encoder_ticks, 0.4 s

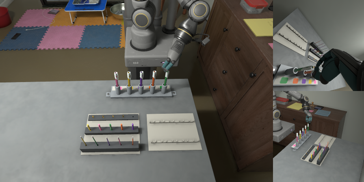R joints -76 -7 -38 128 -57 67 91, 382 75 151, -4 -30 -95, 87 -49 12, 0, tips 15 31 91, 16 44 92, 5 36 60. Torso joints 527. Base. Camera 839 -30 602, -62 -1 -79, 0 100 -2
1186,1970,1619,3510,1402,2809,3088,0,15,31,91,16,44,92,5,36,60,527,0,0,2048

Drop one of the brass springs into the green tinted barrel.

1188,1980,1619,3519,1397,2796,3104,0,14,32,90,16,44,91,5,36,60,527,0,0,2048
